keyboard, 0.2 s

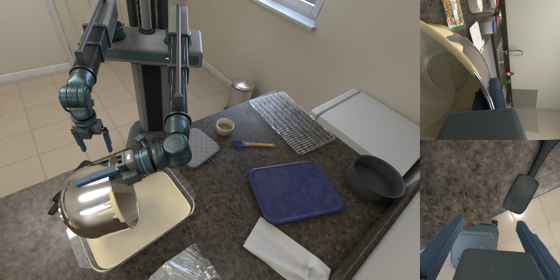R -332 679 515, 0 100 0, -100 0 -7, 80. L -242 500 272, -91 25 -32, -24 -97 -8, 3. Camera 767, 10 74 66, 99 -13 0

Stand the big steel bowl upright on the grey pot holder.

L> a10 f19 s3 i1 l5 x3
